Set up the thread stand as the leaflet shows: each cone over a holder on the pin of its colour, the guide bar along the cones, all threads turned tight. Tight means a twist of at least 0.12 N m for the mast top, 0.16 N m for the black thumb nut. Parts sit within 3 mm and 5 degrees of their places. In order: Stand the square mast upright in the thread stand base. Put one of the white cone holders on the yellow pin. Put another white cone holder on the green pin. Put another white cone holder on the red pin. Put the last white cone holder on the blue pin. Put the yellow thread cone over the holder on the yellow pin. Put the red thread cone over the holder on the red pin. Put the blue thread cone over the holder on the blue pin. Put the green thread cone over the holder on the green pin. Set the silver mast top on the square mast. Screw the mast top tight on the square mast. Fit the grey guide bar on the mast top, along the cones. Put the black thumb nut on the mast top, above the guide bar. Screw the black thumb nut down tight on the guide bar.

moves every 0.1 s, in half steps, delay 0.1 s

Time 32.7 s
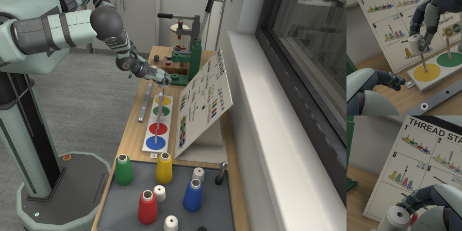C539 R496642479528584546595480478030t512519604i520562605m505561605r492536547e457560415 L469649502503586450401508507080t513511603i520411604m505411605r492466556e404576577

R506512488498500506500
R500524494
R498542498
R498556500
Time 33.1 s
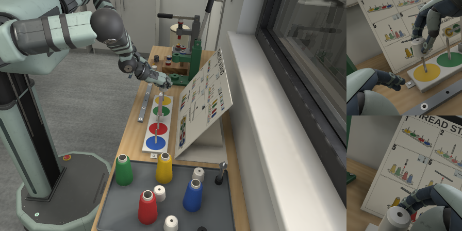C539 R497646477526586545596483478030t512519604i520562605m505561605r492536547e457561414 L469649502503586450401508507080t513511603i520411604m505411605r492466556e404576577

R498560498e506554502
R498554498e506554496
R498538498e502540496
R498524498t501512498i499493499m500495499e500524500
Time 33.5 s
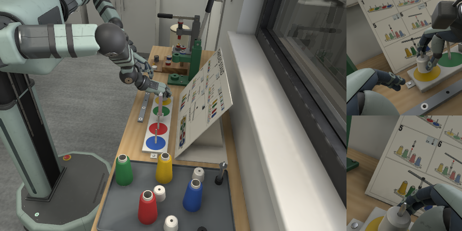C539 R497659477525586545596483478030t512519604i520562605m505561605r492536547e458571414 L469649502503586450401508507080t513511603i520411604m505411605r492466556e404575577

R498510498t500504500i500498500m500498500e502510502
Rt500499500i500501500m500501500e500500506
hold
Ri500501500m500501500
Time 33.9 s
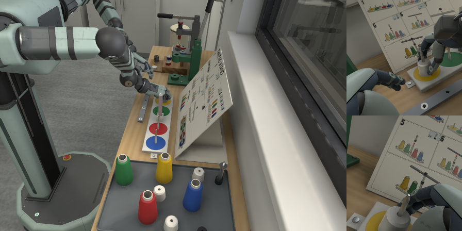C539 R497661477525586545596483478033t512517605i520563605m505562605r492536547e458574415 L469649502503586450401508507080t513511603i520411604m505411605r492466556e404576577

Rt500499500i500501500m500501500
Rt500497500i500503500m500503500
Rt500492500i500507500m500507500r500499502
Rt500491500i500507500m500507500r500499504
Rt500494500i500504500r500499504
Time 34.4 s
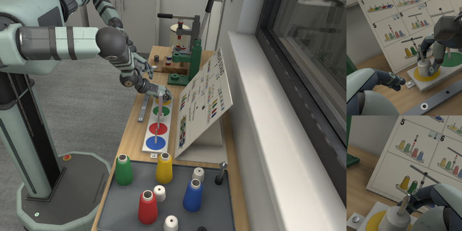C539 R497661477525586545596483478042t512512605i520568606m505567605r492536547e458574415 L469649502503586450401508507080t513511603i520411604m505411605r492466556e404576577

Rr500499505
Rr500499504
Rr500499504
hold
